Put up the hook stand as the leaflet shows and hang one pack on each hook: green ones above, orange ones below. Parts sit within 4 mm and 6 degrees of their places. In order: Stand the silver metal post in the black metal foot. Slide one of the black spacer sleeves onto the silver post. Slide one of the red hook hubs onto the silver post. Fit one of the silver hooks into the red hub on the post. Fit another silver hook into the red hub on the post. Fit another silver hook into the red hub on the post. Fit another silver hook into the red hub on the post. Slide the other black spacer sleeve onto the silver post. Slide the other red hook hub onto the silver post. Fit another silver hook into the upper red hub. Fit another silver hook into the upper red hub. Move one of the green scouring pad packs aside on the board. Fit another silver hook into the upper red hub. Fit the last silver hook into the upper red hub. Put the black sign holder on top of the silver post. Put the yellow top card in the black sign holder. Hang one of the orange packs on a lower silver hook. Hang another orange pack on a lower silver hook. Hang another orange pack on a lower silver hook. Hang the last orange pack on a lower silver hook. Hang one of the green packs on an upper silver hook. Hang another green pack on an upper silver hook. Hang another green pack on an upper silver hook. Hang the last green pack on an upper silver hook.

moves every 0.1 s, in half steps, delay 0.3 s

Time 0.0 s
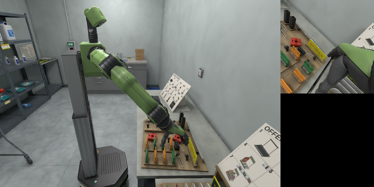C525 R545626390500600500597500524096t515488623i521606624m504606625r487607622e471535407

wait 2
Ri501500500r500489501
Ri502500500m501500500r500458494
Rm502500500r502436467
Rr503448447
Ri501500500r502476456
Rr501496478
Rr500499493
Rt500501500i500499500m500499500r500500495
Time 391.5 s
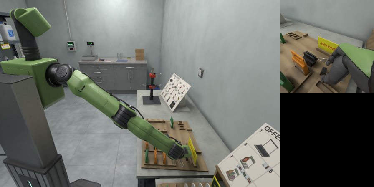C525 R562666408488588546597500525020t515522625i515571625m506543574r490540566e485583384

hold
R500500500
Rt500505500i500496500
Rt500506500i500495500
Rt500506500
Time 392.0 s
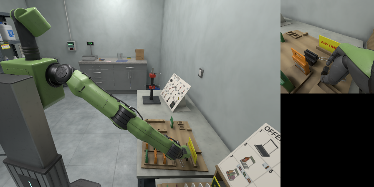C525 R562668409489588545597499525020t515522625i515571625m506543574r490540566e485584384

Rt500505500i500495500
Rt500505500i500495500
Rt500504500i500495500
Rt500505500i501495500
Rt500505500i501494500
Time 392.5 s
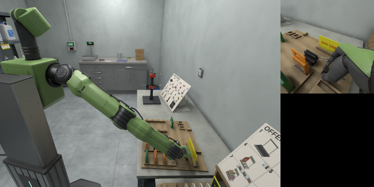C525 R562668409490588545597499524011t515528625i515566625m506543574r490540566e485584384

Rt500504499i500496499
Rt501508497i501491497m500500498r500500498
Rt501514495i502486495m500500497r500500497
Ri502486495m500500497
Rt501516495i502486495m500500497r500500497
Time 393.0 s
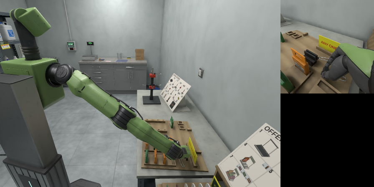C525 R562668409490588545597499524005t515532625i515562626m506543574r490540566e485584384

Rm500500497r500500497
Rt502515495m500500497
Rm500500497r500500497
hold
R500498500m500500497r500501497
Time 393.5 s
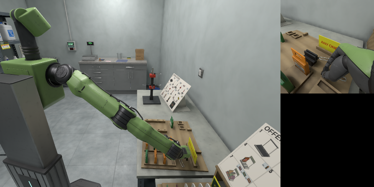C525 R562668409490588545597499524004t515533624i515561625m506544570r490541562e485584384

R500488500e500488500
R500472500e500472500
R499458502m500500497r500501498e501458498
R497452500e501452498
R497454500e500454500
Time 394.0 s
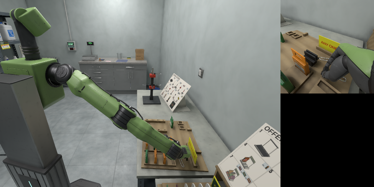C525 R562667409489588545597499524004t515533624i515561625m506544566r490541558e485584384

R497466500e500464500
R499484502
R500496500
hold
hold
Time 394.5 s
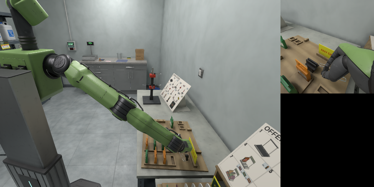C525 R562656409490589545597499524004t515533624i515561625m506544563r490542556e485572384

hold
R501472498503494505500
R506444500505490509500
R512430507505488509500
R516436521506490505500
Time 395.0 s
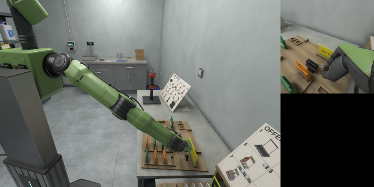C525 R562655409489588545597499525004t515533624i515561625m506544563r490542556e485572384

R534462544506498490500
R547492565503506474500
R556502576501514467500
R558498577501518467500
R557492579500520469500
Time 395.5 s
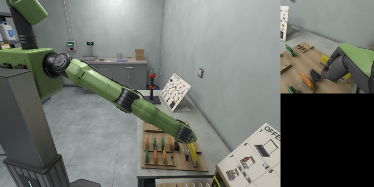C525 R566641413483586549595500532004t515533624i515561625m506544563r490542556e489565387

R555486580497522469500
R552476581496524471500
R548468580496524473500
R542462577495526478500
R536456575496528483500
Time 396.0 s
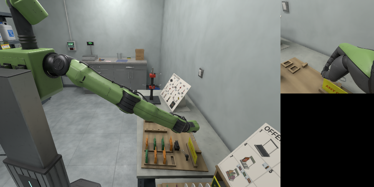C525 R583640434516586549595473517004t515533624i515561625m506544563r490542556e490570395

R532448571496528486500
R526442566493526489500
R518438562492526494500
R511434559493526499500
R503430555495524503500
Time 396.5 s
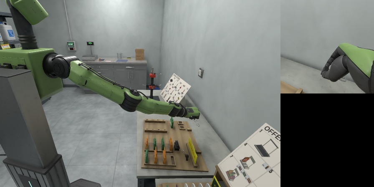C525 R594629454542583538590456496004t515533624i515561625m506544563r490542556e491574406

R496428551494524508500
R489424548494522510500
R478424544496518515500
R471422541496516517500
R464416537496514520500
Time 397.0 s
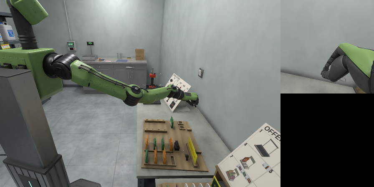C525 R597609470548586520587457477004t515533624i515561625m506544563r490542556e493573424

R457412532496510523500
R453412528498508524500
R448414524498504524500
R442416519499502526500
R437416515499500526500
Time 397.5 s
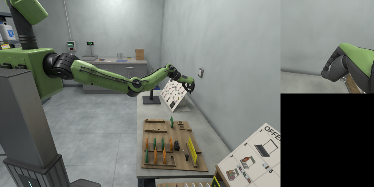C525 R588589480536593512590470467004t515533624i515561625m506544563r490542556e494567434

R439420511499498526500
R450438507500496521500
R465458504501496514500
R483480501501498508500
R494494500
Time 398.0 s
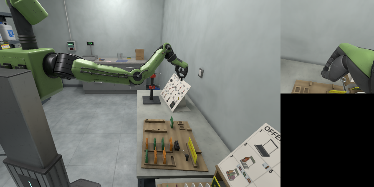C525 R572567485514598511594491466004t515533624i515561625m506544563r490542556e495557444

hold
hold
hold
R498500499
B503500503
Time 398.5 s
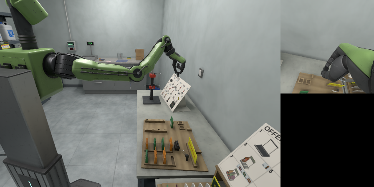C525 R567561486506599512595498468004t515533624i515561625m506544563r490542556e495554447

B513500513
B528501528
R498504514 B541502542
B551502551
R496504517 B557503555
R496498502 B561503559
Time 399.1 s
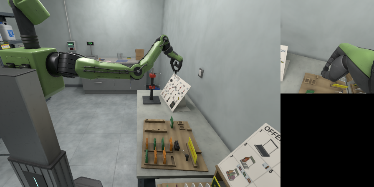C525 R564560502506599513596498473004t515533624i515561625m506544563r490542556e495554457

B558503557
B552503551
B543502542
B530501528
R503496490 B516501515
